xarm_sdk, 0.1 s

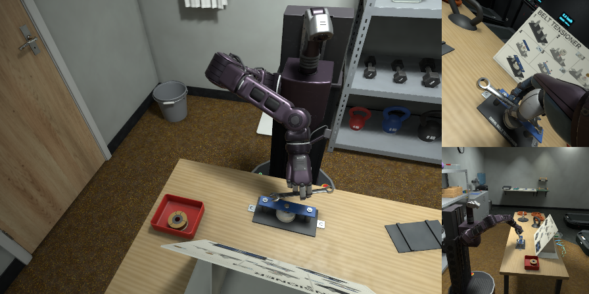R 507 58 99, 2 11 -99, 98 20 4, 8, tips 11 29 104, 21 49 105, 6 50 105, -9 36 47, -18 35 42. Base. Camera 1013 40 771, -65 -28 -71, -32 95 -8
arm.set_servo_cartesian([506.8, 58.0, 99.5, 177.7, -6.0, 101.7])
arm.set_gripper_position(84)
arm.move_thumb(11.0, 28.8, 104.1)
arm.move_index(20.8, 48.5, 105.2)
arm.move_middle(5.9, 50.2, 105.0)
arm.move_ring(-8.7, 36.0, 47.1)
arm.move_little(-18.4, 35.0, 42.4)
base.move(0.0, 0.0, 0.0)

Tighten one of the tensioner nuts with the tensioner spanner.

arm.set_servo_cartesian([491.0, 76.1, 109.3, 177.7, -6.0, 114.2])
arm.set_gripper_position(0)
arm.move_thumb(15.0, 47.8, 97.1)
arm.move_index(18.7, 39.6, 101.8)
arm.move_middle(4.0, 40.7, 100.0)
arm.move_ring(-8.8, 36.2, 47.0)
arm.move_little(-18.0, 35.0, 42.3)
base.move(0.0, -0.1, 0.0)
